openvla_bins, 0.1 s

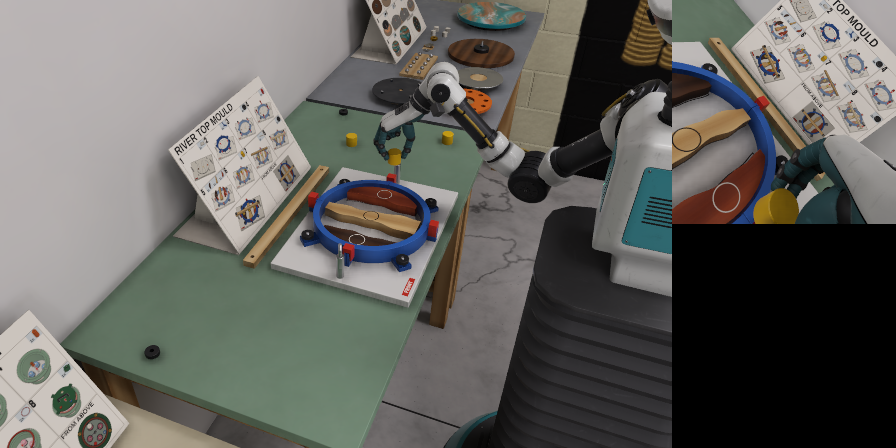R 150 -179 1554, 1 79 61, -100 -1 4, 27, tips 15 25 124, 24 67 125, 6 67 125, -10 43 56, -22 42 51. Base. Camera 970, -1 -79 -61

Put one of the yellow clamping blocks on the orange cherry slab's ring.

122 141 130 128 121 122 33 128 128 128 128 128 128 128 128 128 128 128 128 128 128 128 128 128 128
